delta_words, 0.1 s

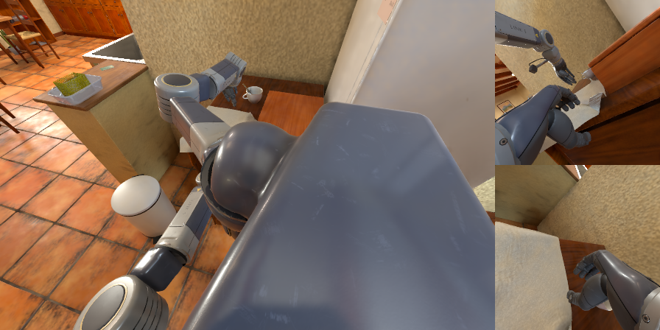R -73 467 783, 20 97 13, -49 -2 87, 36, tips 15 22 124, 21 72 125, 4 72 125, -12 73 122, -28 75 109. L -62 513 495, 6 80 60, -7 60 -80, 60, tips 15 -9 124, 21 -84 125, 4 -84 125, -13 -85 121, -28 -87 109. Camera 535, 0 76 64, 100 0 0

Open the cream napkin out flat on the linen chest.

R left 28 down 7 near 2 tipnear 1 cw 3 tipleft 2 open 1t500500500i500501500m500500500r500500500l500500500 L right 9 down 17 tipaway 0 open 1t500500500i500499500m501500499l499500500
